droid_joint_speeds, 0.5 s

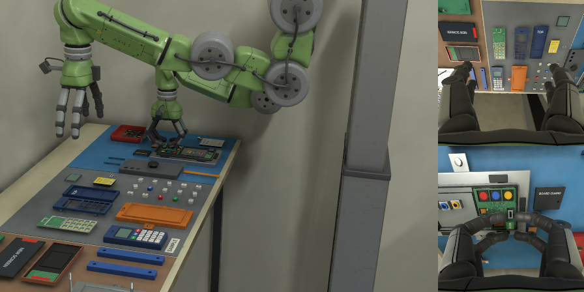R joints -2 5 6 97 127 139 129, 468 -185 885, 0 0 -100, 100 0 0, 12, tips 18 -14 131, 18 14 131, -18 12 130, -18 -12 130. L joints 11 2 92 18 120 147 -160, 542 284 1110, 0 0 -100, 0 -100 0, 126, tips 18 74 147, 18 -74 147, -18 -74 147, -18 74 147. Torso joints 813. Base. Camera -27 1606 1616, 17 -92 -37, -98 -20 4

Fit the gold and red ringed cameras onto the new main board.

[-0.04, -0.18, 0.19, 0.12, -0.20, 0.26, -0.70, 0.90, 0.000, 0.000, 0.000, 0.000, -0.001, -0.002, 0.000, 0.000, 0.000, 0.000, -0.002, 0.002, 0.00, 0.00, 0.00, 0.00, 0.00, 0.00, 0.00, 0.00, 0.000, 0.000, 0.000, 0.000, 0.000, 0.000, 0.000, 0.000, 0.000, 0.000, 0.000, 0.000, 0.000, 0.000, 0.000, 0.000]
